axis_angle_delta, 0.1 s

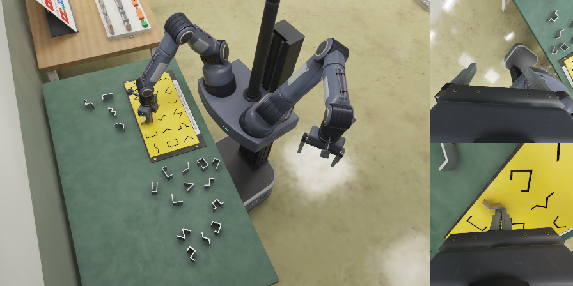R 427 -199 35, 0 1 -100, -82 -57 -1, 2. L 151 501 387, 0 0 -100, 47 -88 0, 110. Base. Camera 871 778 1457, -36 -41 -84, -80 60 6

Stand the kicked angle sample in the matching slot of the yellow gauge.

right position: 0.0 0.0 0.0; rotation: -0.98 -0.11 0.18 0.1; gripper: 1.3
left position: 0.0 0.0 0.0
base: 0.0 0.0 0.0
